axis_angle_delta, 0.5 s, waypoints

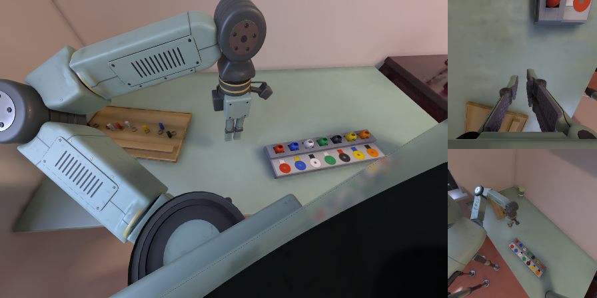R 455 -177 91, 0 -1 -100, -96 28 0, 16. Base. Head -27 57. Camera 218 -31 428, 48 -24 -84, -45 -89 0

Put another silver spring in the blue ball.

position: 9.9 18.1 0.0; rotation: 1.00 -0.04 -0.04 0.5
base: 0.0 0.0 0.0
